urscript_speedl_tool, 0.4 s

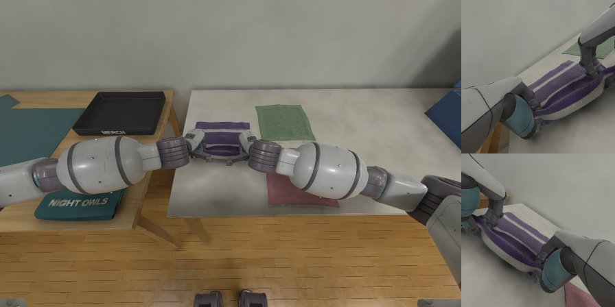R 58 598 425, -4 99 16, -6 -16 99, 8, tips 24 48 150, 30 76 154, 6 77 152. L -129 597 439, 4 99 16, -7 17 -98, 8, tips 23 -45 152, 30 -73 154, 6 -74 153. Base. Head 0 54. Camera 624, 0 81 58, 100 0 0

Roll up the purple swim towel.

speedl(in_tool([0.001, 0.004, 0.000, 0.00, 0.00, 0.00]), a=5) # right
rq_move(255) # right
set_thumb([0.000, 0.004, -0.001]) # right
set_index([0.001, -0.004, 0.000]) # right
set_middle([0.000, -0.007, -0.001]) # right
speedl(in_tool([0.000, -0.002, -0.001, 0.00, 0.00, 0.00]), a=5) # left
rq_move(255) # left
set_thumb([0.000, -0.002, 0.000]) # left
set_index([-0.001, 0.003, -0.001]) # left
set_middle([0.002, 0.004, 0.000]) # left
set_base([0.000, 0.000, 0.000])
set_head([0.00, 0.00])
